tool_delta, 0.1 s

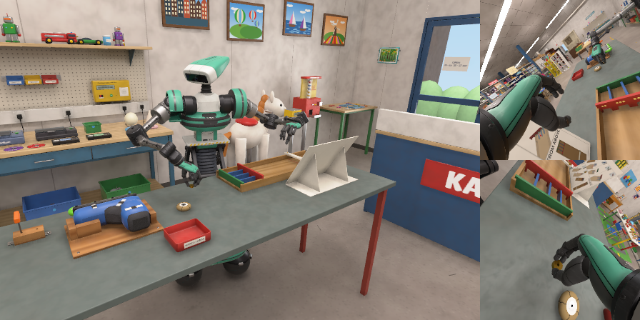R -236 617 1393, 1 100 -1, 96 -1 28, 17, tips 15 31 124, 24 61 125, 6 64 125, -10 41 57, -22 41 52. L 265 453 1663, -33 82 -46, 47 57 67, 50, tips 15 -14 124, 24 -79 125, 6 -79 125, -10 -40 66, -21 -39 59. Base. Camera 697, 1 33 94, 100 -2 0

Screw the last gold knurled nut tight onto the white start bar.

R506551491499500484485t501516495i499492497m500492497r500501499l500500500 L500500500t500499500i500500500r500500499l500500500
